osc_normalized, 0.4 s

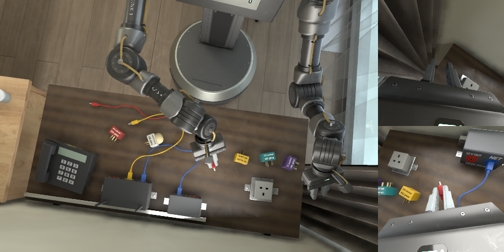R 657 94 888, 51 35 -79, 57 -82 0, 12. L 671 456 950, 58 33 -74, 50 -87 0, 26. Base. Camera 680 12 1919, -13 -3 -99, -24 97 0

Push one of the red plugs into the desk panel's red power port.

[0.309, -0.156, -0.085, -0.002, 0.010, -0.437, 1.00, 0.000, 0.000, 0.000, 0.000, 0.000, 0.000, 0.53, 0.000, 0.000, 0.000]
